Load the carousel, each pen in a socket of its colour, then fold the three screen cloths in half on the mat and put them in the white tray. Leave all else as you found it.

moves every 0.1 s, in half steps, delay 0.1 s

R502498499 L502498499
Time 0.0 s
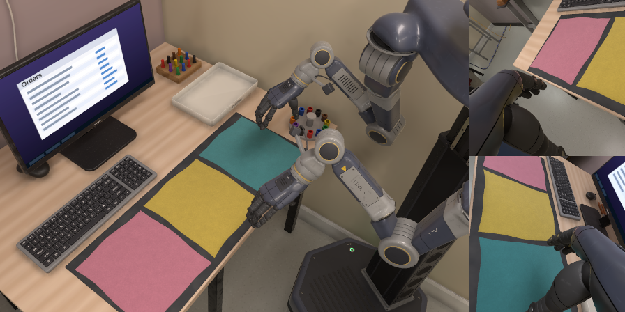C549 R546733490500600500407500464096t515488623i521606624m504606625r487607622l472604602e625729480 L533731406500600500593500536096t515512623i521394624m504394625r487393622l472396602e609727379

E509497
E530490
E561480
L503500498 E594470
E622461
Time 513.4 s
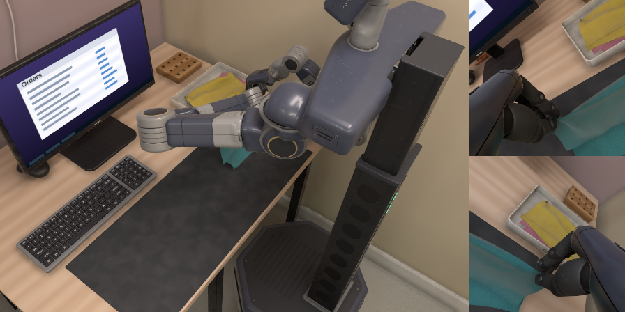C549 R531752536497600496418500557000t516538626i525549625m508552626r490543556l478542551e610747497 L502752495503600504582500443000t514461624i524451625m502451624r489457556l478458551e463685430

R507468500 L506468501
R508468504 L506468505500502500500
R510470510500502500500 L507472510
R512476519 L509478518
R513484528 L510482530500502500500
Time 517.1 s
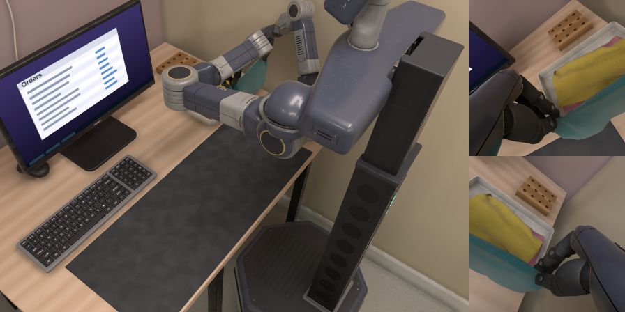C549 R538736577500600494420504560000t516538626i525549625m508552626r490543556l478542551e574741519 L508736538505600502579497439000t514461624i524451625m502451624r489457556l478458551e475680461

R468494527496502495500 L467494525498500497500e499496498
R468496524499500496500 L470496523498500497500e500500500
R471500522499500496500 L471500522498500497500e500502500
R479508516496500495500 L478510514496500495500e502506503
R486514511496500495500 L483516510498500494500e502506503
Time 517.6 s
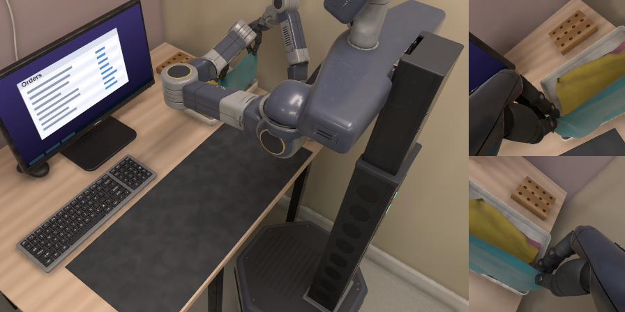C549 R528736585504599490421509561000t516538626i525549625m508552626r490543556l478542551e567736526 L498736546510599498579491440000t514461624i524451625m502451624r489457556l478458551e476679461

R487518510496500495500 L486518508498500494500e504510505
R486518508496500495500 L488518507496500495500
R489518506498500497500 L491520504
R495518504 L494518502499500498500
R497518502 L496518501
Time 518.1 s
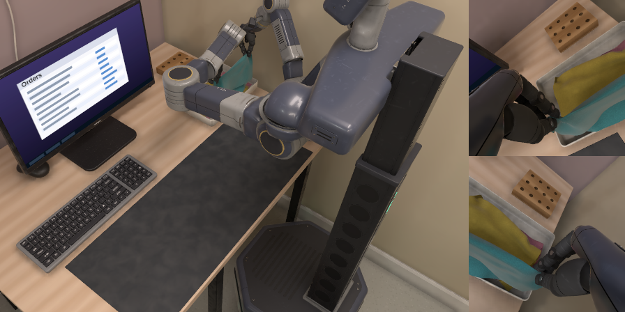C549 R525741587509599487421515560000t516539626i525549625m508552626r490543556l478542551e566735526 L495741548514599495579485440000t514461624i524451625m502451624r489457556l478458551e476682462

R497518502 L496518501
R496516501 L496518501
R494516502 L494516502
R495516504 L492516503
R495516504 L492516503
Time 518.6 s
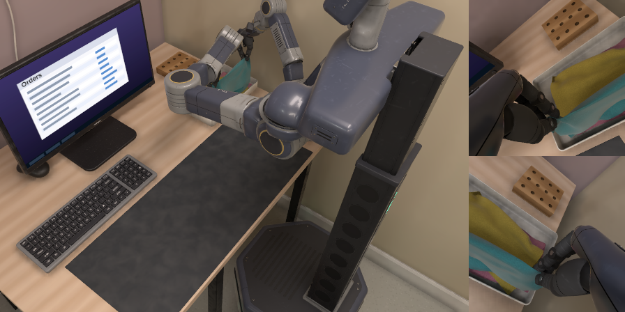C549 R523746589508599487421515560000t516539626i525549625m508552626r490543556l478542551e567736525 L493746549515599495579485440000t514461624i524451625m502451624r489457556l478458551e477685463

R495516504 L494516502
R494516502 L494516502
R494516502 L494516502
R494516505 L492516503
R490516507 L489516506
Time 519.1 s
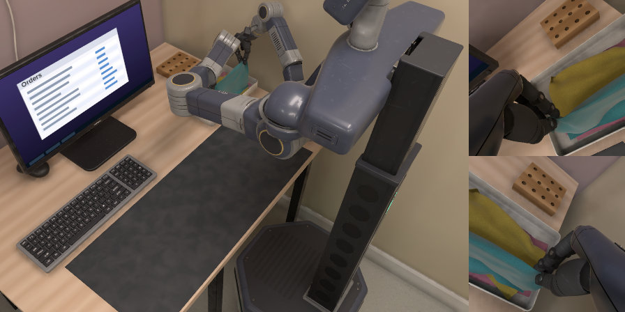C549 R522751590508599487421515560000t516539626i525549625m508552626r490543556l478542551e568737524 L491751551515599495579485440000t514461624i524451625m502451624r489457556l478458551e478687463

R487514510 L488514507
R484512509499500498500 L486512508e505500504
R484510509 L484512509499500498500
R487512510 L484512509
R486512511 L484514509
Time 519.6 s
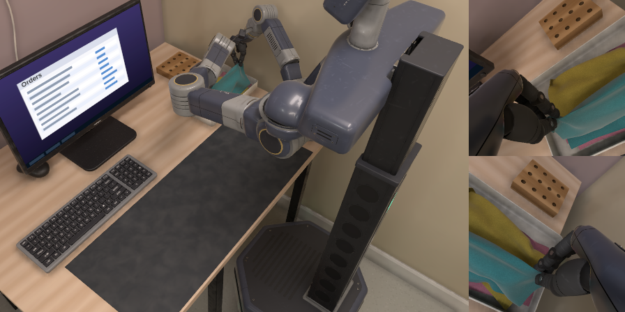C549 R518755593509599486422516560000t516539626i525549625m508552626r490543556l478542551e567735526 L488755553515599494579484440000t514461624i524451625m502451624r489457556l478458551e480688465

R486512511502500499500 L484512509
R486512511 L484512509502500499500
R484512509499500498500 L484512509
R486512508 L486514508499500498500
R489514508 L488514507
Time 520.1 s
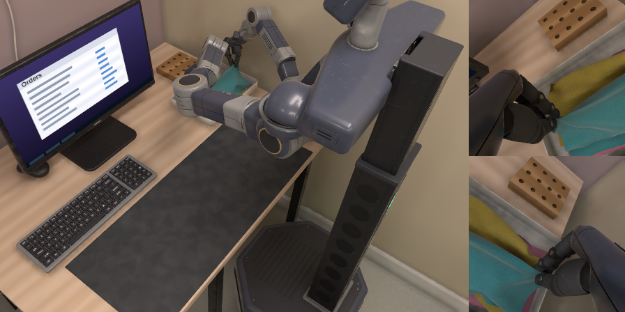C549 R513759596510598485422517560000t516539626i525549625m508552626r490543556l478542551e565733528 L483759557516598494578483440000t514461624i524451625m502451624r489457556l478458551e483691467

R490516507 L488516504
R490514507499500498500 L489516506500500500500
R490514507 L489514506
R490514507 L489514506
R489516506 L489516506499500498500
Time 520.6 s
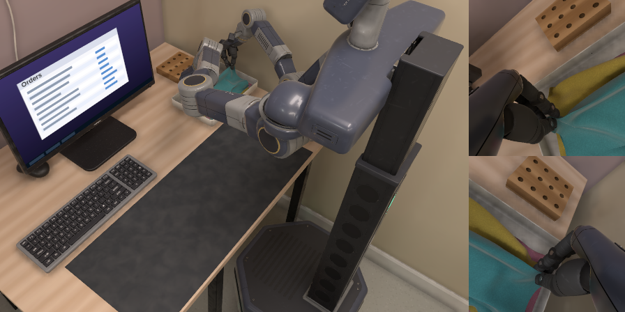C549 R510764599511598485422518560000t516539626i525549625m508552626r490543556l478542551e564732530 L480764559517598493578482440000t514461624i524451625m502451624r489457556l478458551e486692469

R489514506 L489516506
R489514506499500498500 L489516506
R490514507 L489514506502500499500
R490514507 L491512504
R492510503 L491510502500500500500
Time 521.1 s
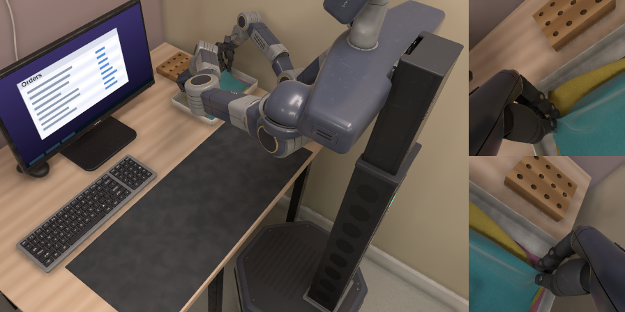C549 R507768601512598484422520559000t516539626i525549625m508552626r490543556l478542551e562730532 L477769562518598492578480440000t514461624i524451625m502451624r489457556l478458551e490695472

R496504501502500499500 L494506499
hold
hold
hold
R503496498 L504496495
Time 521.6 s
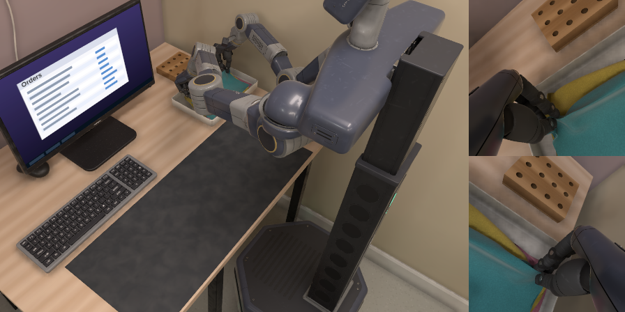C549 R506770602513598484422520559000t516539626i525549625m508552626r490543556l478542551e562729532 L476770563519598492578480440000t514461624i524451625m502451624r489457556l478458551e492695474

R506492495 L505492494
R510486493 L507484490
R512480489501500502500 L512480486501500502500
R513478488 L515478486e482486489
R515478486501500502500 L514478485
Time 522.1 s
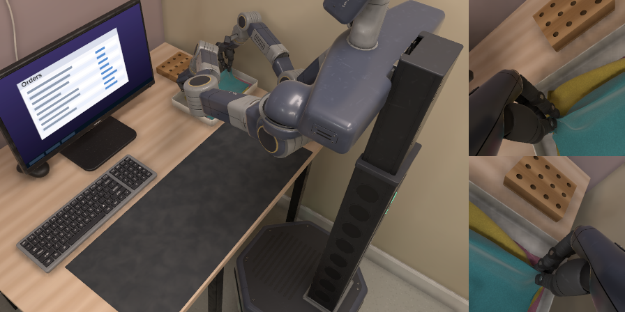C549 R509767600512598485422519560000t516539626i525549625m508552626r490543556l478542551e563731531 L479767561518598493578481440000t514461624i524451625m502451624r489457556l478458551e488693471

R515476486 L514478485501498502500
R513478488501498502500 L515478486
R514478489 L515476486
R516478488 L515478486501500502500
R516478488 L515478486
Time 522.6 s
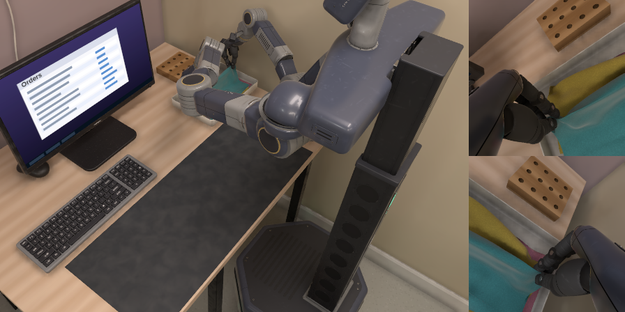C549 R512761597511598486421517559000t516539626i525549625m508552626r490543556l478542551e565733529 L482761558516598494579483441000t514461624i524451625m502451624r489457556l478458551e483691468

R515480486501500502500 L516480485
R515480486 L518480484
R516480488500498500500 L517480482
R516478488 L516480485501498502500
R518480487 L515480486e492484496
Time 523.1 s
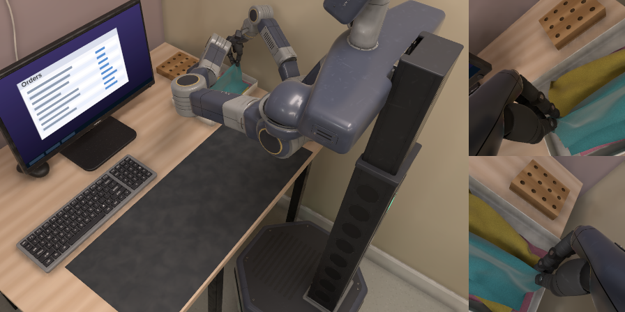C549 R516756595510599487421516559000t516539626i525549625m508552626r490543556l478542551e566734527 L486756555516599494579484441000t514461624i524451625m502451624r489457556l478458551e481689465

R516480485501500502500 L516480485e492484496
R515480486e497502492 L518480484500500500500
R516480488501498502500 L516480485501500502500
R513482488 L515482486
R513484488501498502500 L515484486501500502500
